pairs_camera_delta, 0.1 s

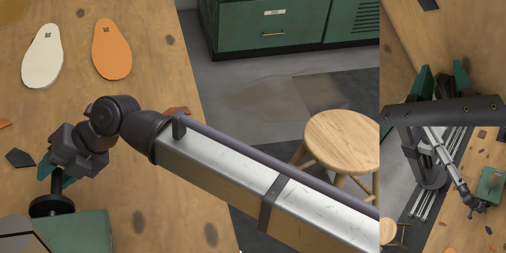R -249 87 854, -69 58 44, 70 40 58, 36. Camera 1621, 0 -69 -72

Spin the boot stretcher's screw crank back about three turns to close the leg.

position x=+0 y=-18 z=+12 rotation rx=+0.0 ry=-1.1 rz=+1.1 grip=+40
